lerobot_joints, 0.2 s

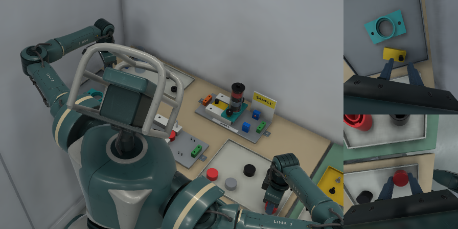R joints 107 64 -123 122 -93 72 -46, 370 -275 26, -1 -1 -100, -98 -21 1, 38. L joints 113 81 -118 84 -87 85 -22, 412 545 76, 0 2 -100, 41 91 1, 38. Torso joints 371. Base. Camera -383 -516 1192, 51 46 -72, 68 -74 1
{"right_j1.pos": 107.1, "right_j2.pos": 63.9, "right_j3.pos": -122.7, "right_j4.pos": 122.1, "right_j5.pos": -92.6, "right_j6.pos": 72.0, "right_j7.pos": -45.8, "right_grip.pos": 35, "left_j1.pos": 112.6, "left_j2.pos": 81.1, "left_j3.pos": -118.5, "left_j4.pos": 84.3, "left_j5.pos": -86.9, "left_j6.pos": 84.6, "left_j7.pos": -22.1, "left_grip.pos": 34, "t1.pos": 371.0, "forward.pos": 0.0, "left.pos": 0.0, "turn_left.pos": 0.0}

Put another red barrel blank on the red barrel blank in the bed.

{"right_j1.pos": 107.4, "right_j2.pos": 64.0, "right_j3.pos": -122.4, "right_j4.pos": 122.2, "right_j5.pos": -92.2, "right_j6.pos": 72.4, "right_j7.pos": -45.9, "right_grip.pos": 27, "left_j1.pos": 112.6, "left_j2.pos": 81.1, "left_j3.pos": -118.5, "left_j4.pos": 84.3, "left_j5.pos": -86.9, "left_j6.pos": 84.6, "left_j7.pos": -22.1, "left_grip.pos": 34, "t1.pos": 371.1, "forward.pos": 0.0, "left.pos": 0.0, "turn_left.pos": 0.0}
